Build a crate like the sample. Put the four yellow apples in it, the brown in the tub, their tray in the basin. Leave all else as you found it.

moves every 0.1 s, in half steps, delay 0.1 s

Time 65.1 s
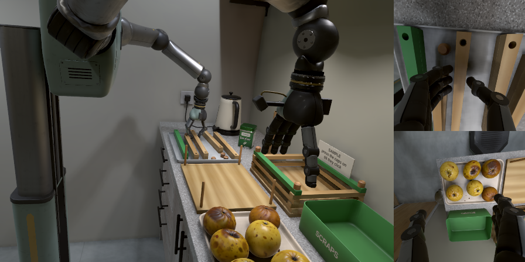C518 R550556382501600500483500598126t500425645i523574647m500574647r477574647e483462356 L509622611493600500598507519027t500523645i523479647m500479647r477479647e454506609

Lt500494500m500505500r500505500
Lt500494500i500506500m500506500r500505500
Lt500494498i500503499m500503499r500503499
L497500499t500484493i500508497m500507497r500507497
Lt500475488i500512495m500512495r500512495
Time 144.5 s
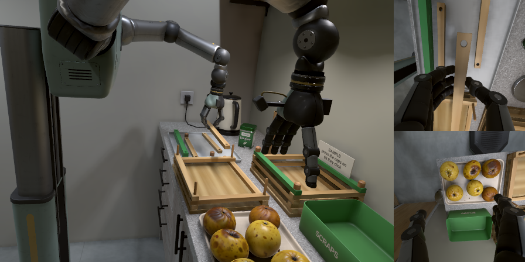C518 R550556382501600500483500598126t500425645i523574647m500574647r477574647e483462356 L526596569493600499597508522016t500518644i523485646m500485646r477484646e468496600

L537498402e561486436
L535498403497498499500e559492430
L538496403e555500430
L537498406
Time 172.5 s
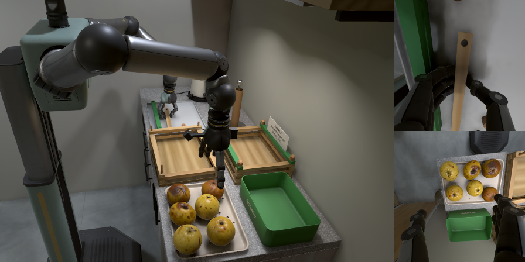C532 R521641425501600500479500598126t500425645i523574647m500574647r477574647e455548396 L469711630493600500598507517017t500519645i523485647m500485646r477485646e418593647

L501424493m500515494
L501404488500498500500t500475488
L503396476500486500500
L504406460500474500500
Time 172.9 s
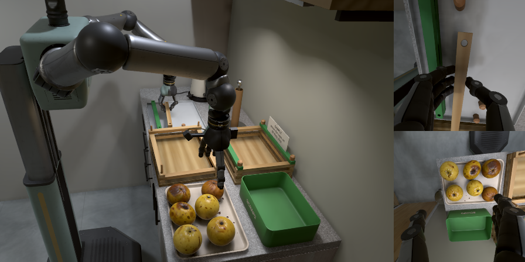C532 R521641425501600500479500598126t500425645i523574647m500574647r477574647e455547396 L469697629494600499598506518016t500519644i523485647m500485646r477485646e414586649

L507426436500466500500
L512452418500464500500
L516476404500462500500e550492475
L515492398498462501500e560494467
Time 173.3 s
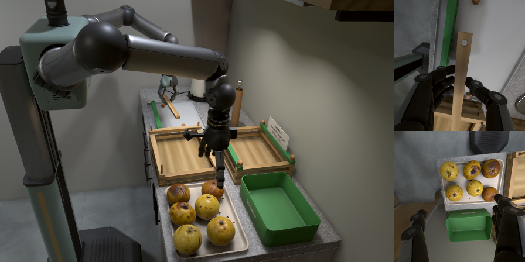C532 R521641425501600500479500598126t500425645i523574647m500574647r477574647e455547396 L471681616495600498591506540016t500519644i523485647m500485646r477485646e416581649

L513498399498462501500
L513498397498460501500
L513500399500462500500
L514498401499462498500e565490447
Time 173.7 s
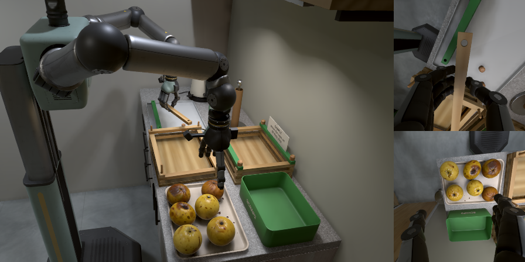C532 R521641425501600500479500598126t500425645i523574647m500574647r477574647e455547396 L475680593495600496576506565016t500519644i523485647m500485646r477485646e428581641

L514498401499462498500e562486446
L514498401499462498500e560500442
L513500399497462499500e557510440
L515498398497460499500e555514436
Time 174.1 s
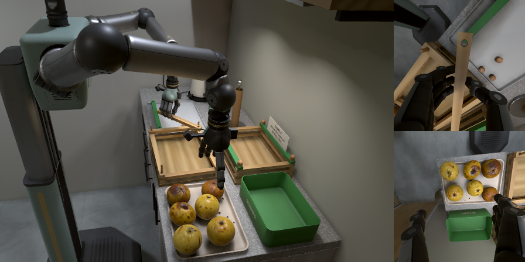C532 R521641425501600500479500598126t500425645i523574647m500574647r477574647e455547396 L479680571497600496555505583016t500519644i523485647m500485646r477485646e442580630

L515498402500462500500e553518432
L513498399500462500500e552510426
L513498402499462498500e547490420
L513498402499462498500e542494416
